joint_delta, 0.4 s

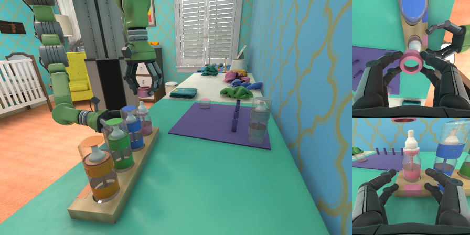R joints -25 -2 42 16 -92 64 127, 466 198 58, 21 97 -14, 98 -22 -1, 61, tips 19 -39 147, 18 38 146, -18 38 147, -18 -39 147. L joints 10 -24 87 47 55 -142 114, 471 272 185, 0 1 -100, -36 -93 -1, 34, tips 19 25 146, 18 -25 146, -18 -26 146, -18 26 146. Torso joints 721. Base. Camera 1030 344 322, -91 5 -40, 7 100 -5

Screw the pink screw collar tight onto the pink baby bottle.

R500497504501499500502501t500500500i500501500m500500500r500499500 L478515490496502503566485t499477491i500534485m500534485r500466485 T499 B500500500
